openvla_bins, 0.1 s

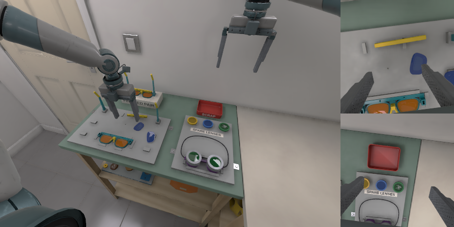R 262 -186 561, 0 72 69, 96 20 -22, 128. L -200 16 655, 6 74 67, 97 12 -22, 95. Base. Camera 520, 0 -72 -69

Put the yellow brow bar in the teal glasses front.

128 128 128 128 128 128 255 133 123 136 127 129 127 230 128 128 128
